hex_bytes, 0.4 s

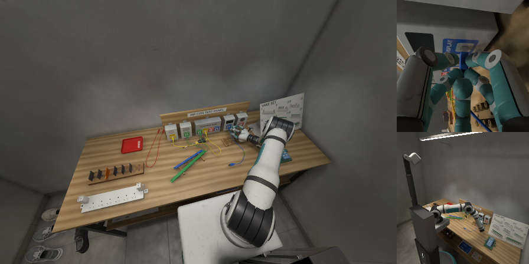R 262 821 737, -72 20 66, -39 67 -63, 20, tips 0 -23 147, 19 -7 147, 4 9 144, 12 -17 94, -8 -1 143. Base. Head -14 49. Camera 878, 0 75 66, 100 0 0

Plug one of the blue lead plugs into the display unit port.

8137CC818800800800E4E80080080080080080080980280C800800800800800800800800800800800
